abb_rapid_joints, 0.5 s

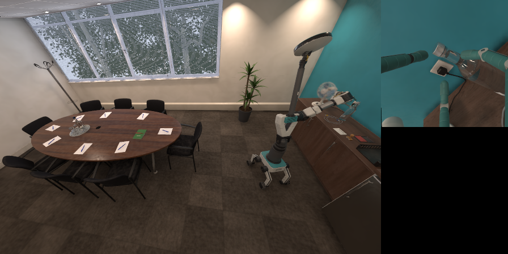R joints 35 131 -59 83 -133 48 105, 226 -1031 293, -7 -96 -27, 2 27 -96, 59, tips 0 -37 199, 32 18 199, -30 17 199. Torso joints 167. Base. Camera -984 1203 1298, 77 -5 -63, -13 -99 -9
MoveAbsJ [34.7,130.8,-59.2,82.9,-132.8,48.0,104.6], vmax, fine, tool0;
g_MoveTo 59.3;
Set_thumb [0.0,-36.8,199.1];
Set_index [31.7,18.0,199.0];
Set_middle [-30.4,17.4,199.2];
Set_torso [166.7];
Set_base [0.0,0.0,0.0];

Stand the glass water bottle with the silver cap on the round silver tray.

MoveAbsJ [33.4,122.2,-58.9,65.4,-130.3,40.0,96.3], vmax, fine, tool0;
g_MoveTo 64.0;
Set_thumb [0.0,-38.5,199.9];
Set_index [33.2,19.7,199.8];
Set_middle [-33.4,19.4,199.2];
Set_base [0.0,-0.2,0.0];
